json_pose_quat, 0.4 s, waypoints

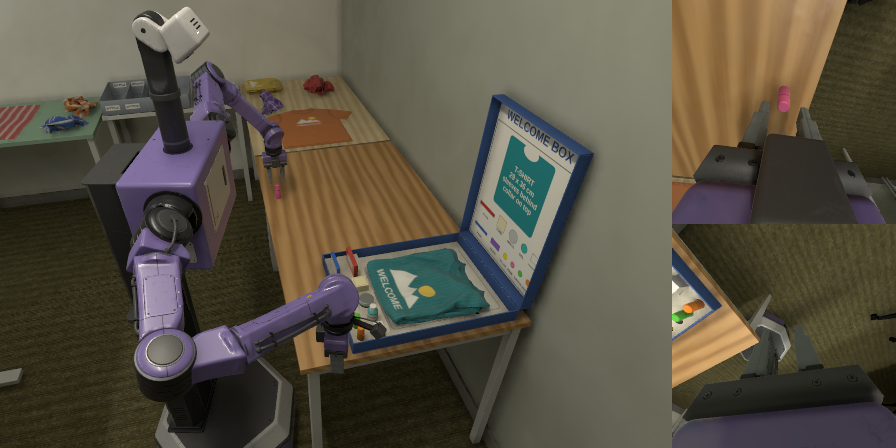R 430 -334 203, 0 0 -100, -10 -99 0, 30. L 177 651 95, 0 0 -100, -97 -24 0, 41. Base. Camera 428 -966 1056, 0 80 -59, 100 0 0
{"right": {"position": [0.430, -0.334, 0.203], "rotation": [0.002, 0.999, -0.051, 0.002], "gripper": 0.030}, "left": {"position": [0.177, 0.651, 0.095], "rotation": [0.000, -0.786, 0.618, -0.001], "gripper": 0.041}, "base": [0.000, 0.000, 0.000]}

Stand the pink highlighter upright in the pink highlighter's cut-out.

{"right": {"position": [0.431, -0.334, 0.203], "rotation": [0.000, 0.999, -0.050, 0.002]}, "left": {"position": [0.177, 0.651, 0.057], "rotation": [-0.002, -0.787, 0.617, -0.001]}, "base": [-0.001, 0.000, 0.000]}
